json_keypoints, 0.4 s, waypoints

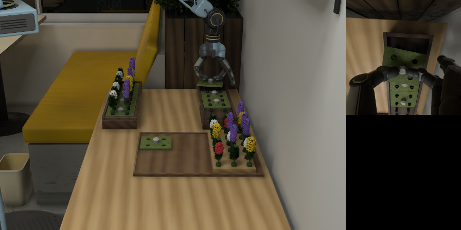R 928 -50 91, -1 0 -100, 87 -49 -1, 15, tips 0 -22 158, 30 95 176, 0 17 160, -30 94 176. Base. Camera -223 -1707 780, 46 80 -39, 87 -50 0
{"arm": {"points": [929.7, -50.1, 210.9, 912.9, -41.5, 91.1, 943.7, -58.9, 90.7], "thumb": [0.0, -22.1, 158.2], "index": [30.3, 94.7, 176.0], "middle": [0.0, 16.6, 160.3], "ring": [-30.3, 94.4, 176.2]}, "base": [0.0, 0.0, 0.000]}

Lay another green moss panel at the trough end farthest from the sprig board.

{"arm": {"points": [948.4, -34.5, 202.3, 939.2, -29.2, 82.4, 957.2, -39.3, 82.3], "thumb": [0.0, -16.2, 155.0], "index": [30.3, 94.4, 176.1], "middle": [0.0, 7.8, 156.1], "ring": [-30.3, 94.1, 176.3]}, "base": [0.3, 0.0, 0.000]}
